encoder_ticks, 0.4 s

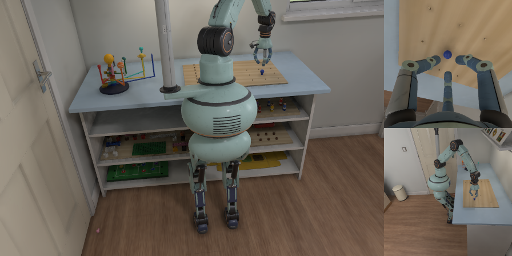R joints 42 41 97 8 37 -39, 376 -360 866, 1 0 -100, 99 -17 1, 35, tips 0 -26 147, 22 13 146, -22 13 147. Torso joints 291. Base. Camera -1275 254 1536, 84 -9 -54, -14 -99 -5
2530,2516,3150,2139,2469,1605,35,0,-26,147,22,13,146,-22,13,147,291,0,0,2048

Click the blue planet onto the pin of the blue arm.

2527,2558,3143,2145,2434,1600,35,0,-26,147,21,12,146,-22,13,147,291,0,0,2048
